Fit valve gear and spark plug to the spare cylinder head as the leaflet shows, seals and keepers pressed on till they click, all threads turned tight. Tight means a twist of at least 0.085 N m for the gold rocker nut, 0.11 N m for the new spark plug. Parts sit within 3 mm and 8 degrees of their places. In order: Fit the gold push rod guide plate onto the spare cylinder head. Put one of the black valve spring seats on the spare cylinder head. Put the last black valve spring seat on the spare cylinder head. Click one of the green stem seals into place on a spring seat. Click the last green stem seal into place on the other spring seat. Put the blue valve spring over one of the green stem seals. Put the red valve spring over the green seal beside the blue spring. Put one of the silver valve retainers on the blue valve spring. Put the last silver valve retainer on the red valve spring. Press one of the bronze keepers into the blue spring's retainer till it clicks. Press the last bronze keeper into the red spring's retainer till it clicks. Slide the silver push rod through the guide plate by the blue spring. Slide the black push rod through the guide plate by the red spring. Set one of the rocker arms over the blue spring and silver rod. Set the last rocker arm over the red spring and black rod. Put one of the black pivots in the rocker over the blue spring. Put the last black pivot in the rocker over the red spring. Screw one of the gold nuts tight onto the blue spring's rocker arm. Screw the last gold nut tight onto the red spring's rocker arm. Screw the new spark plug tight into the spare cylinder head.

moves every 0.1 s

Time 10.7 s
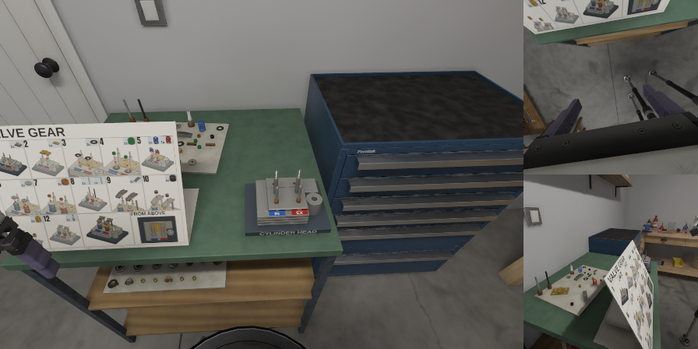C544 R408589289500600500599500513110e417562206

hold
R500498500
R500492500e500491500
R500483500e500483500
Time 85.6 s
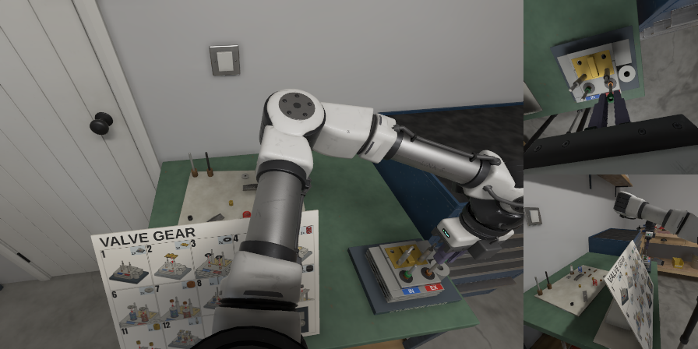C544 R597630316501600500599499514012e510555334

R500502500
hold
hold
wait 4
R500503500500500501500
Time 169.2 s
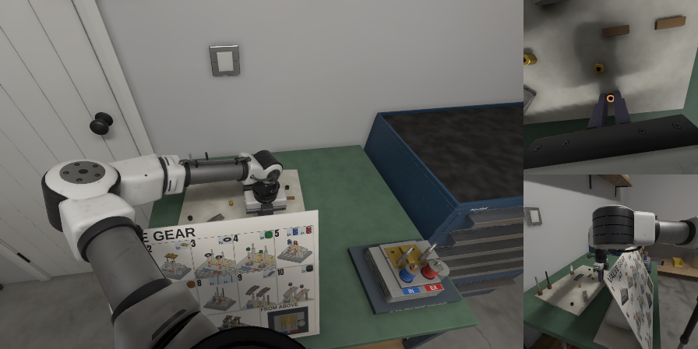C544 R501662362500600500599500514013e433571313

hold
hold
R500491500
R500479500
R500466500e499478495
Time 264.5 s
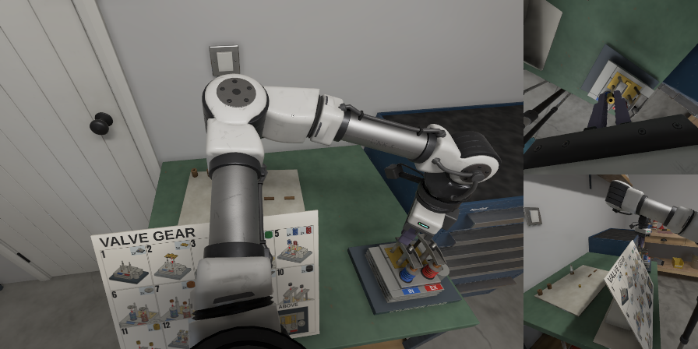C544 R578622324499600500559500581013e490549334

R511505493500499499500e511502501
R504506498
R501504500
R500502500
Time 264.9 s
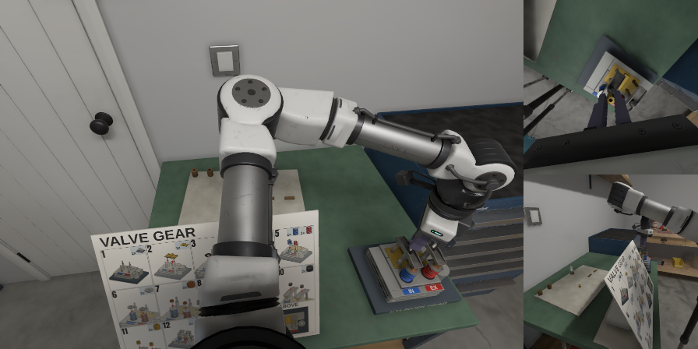C544 R582624322500600500558500582013e494550334

hold
hold
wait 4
R500502500
R499505500
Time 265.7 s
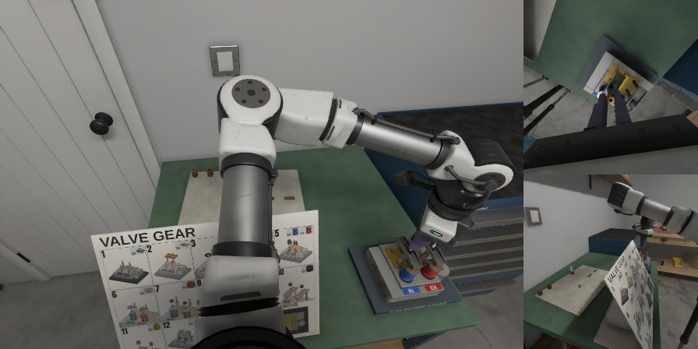C544 R582624322500600500558500582013e494550334

R499506500500500499500
R500505501
R500504501
R500503500
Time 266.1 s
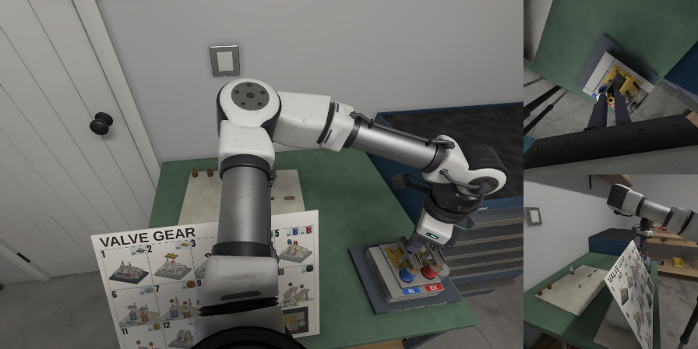C544 R581627322501600500558499582013e493551334

R500502500
R500501500
hold
hold
R500503500500500501500
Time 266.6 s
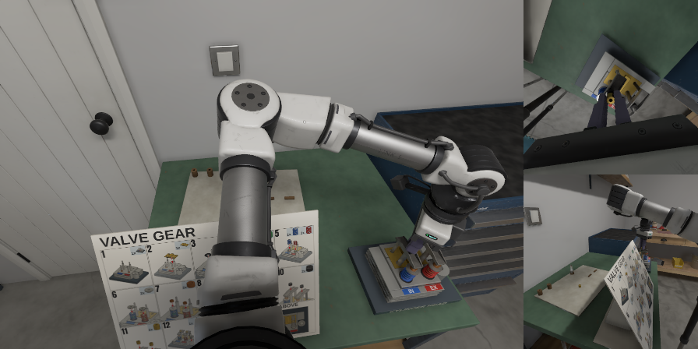C544 R581627322501600500558499582013e493552334

R500505500
hold
hold
R500503500500515501490
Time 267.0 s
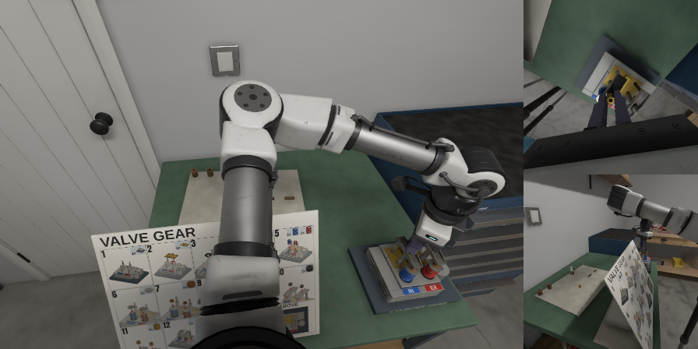C544 R582628322500600500558500581013e494552335

R500503500500532501500e500507502
R500503500500544500500
R500503500500550501500e499511503
R500503500500553501500
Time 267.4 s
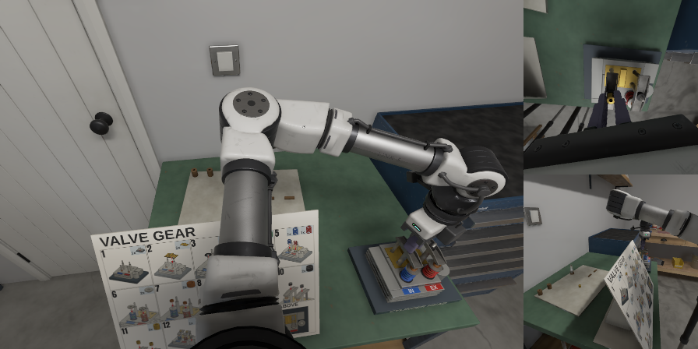C544 R582628322500600500594500535013e494556336

R500503500500553501500e500511503
R500503500500554501500
R500503500500554501500e500509502
R500503500500554501500
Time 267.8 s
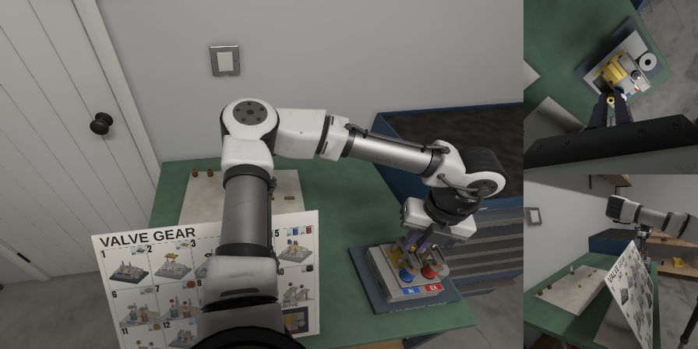C544 R582628322500600500591500458013e493560337

R500503500500553501500e500509502
R500503500500553501500
R500503500500554501500e500509502
R500503500500554501500
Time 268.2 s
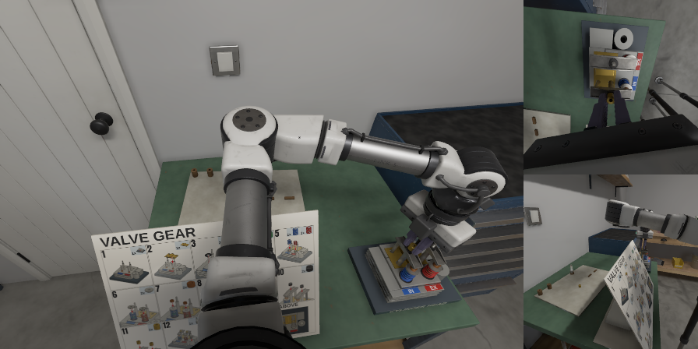C544 R582628322500600500534500406013e493564338

R500503500500554501500e501507501
R500503499500554500500
R500503499500554500500e499507501
R500503499501554501500
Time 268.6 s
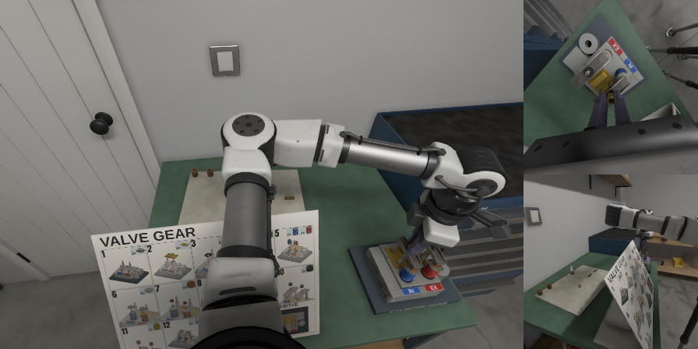C544 R582628322500600500456500410013e493567338

R500503499501554501500e500506501
R500503499500554500500
R500503499500553500500e501506500
R500503499500553501500
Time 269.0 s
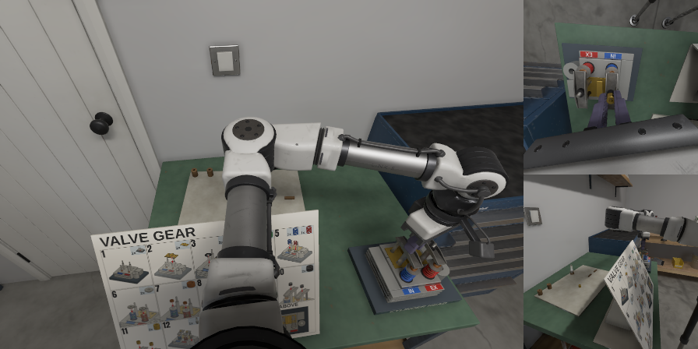C544 R582627322500600500405500468013e493569338

R500503499500554501500e499506501
R500503500500554500500
R500503500500554500500e498506501
R500503500500554501500
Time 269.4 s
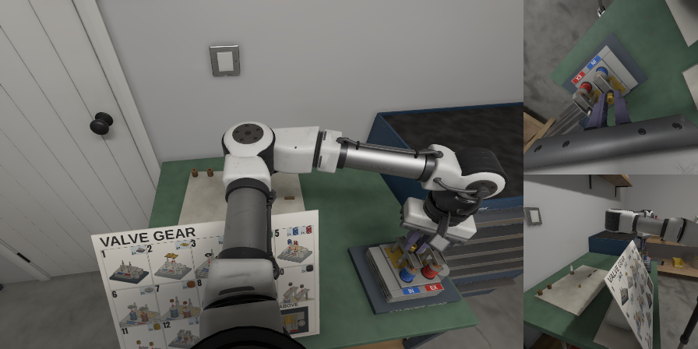C544 R582628322500600500411500545013e493572338

R500503500500552501500e501502500
R500503500500545500500
R500503500500535500510
R500503500500520501509
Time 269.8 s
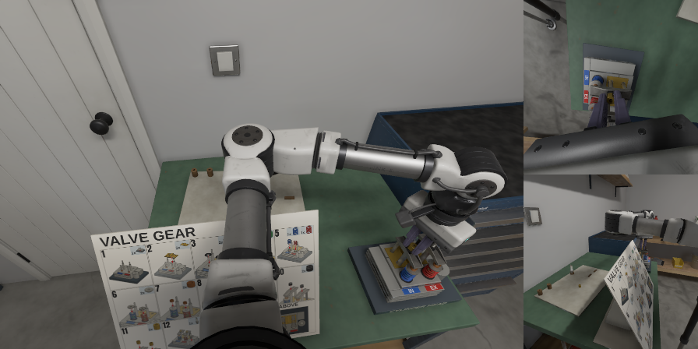C544 R582628322500600500457500590013e493573339

hold
R500503499500502500500
hold
R500499500500500500500
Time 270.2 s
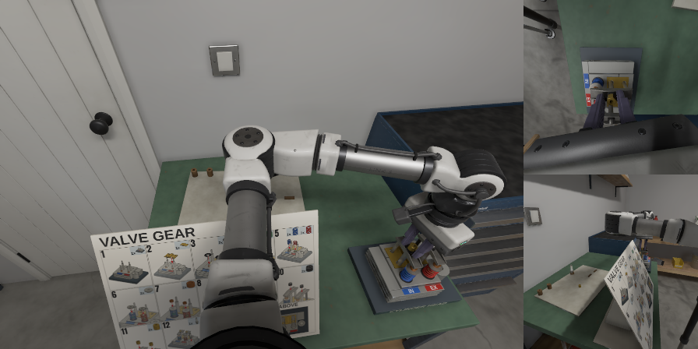C544 R581629321500600500463500593022e493574338

hold
hold
R500500501500497500500
R500500501500484500500e499498500
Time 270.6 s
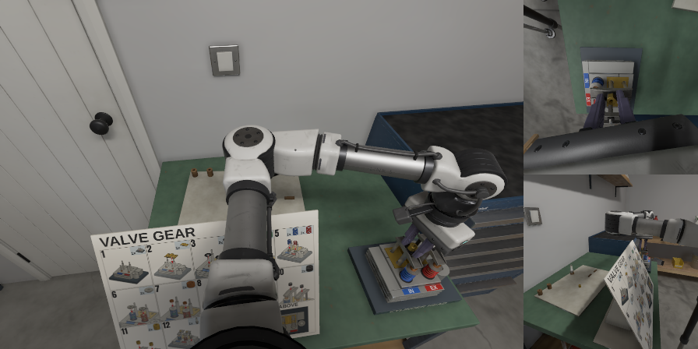C544 R582628322500600500461500592022e493574338

R500500500500469500500
R500500500500456500500e499496500
R501500500500449499500e499495500
R500500500500446499500e500493499
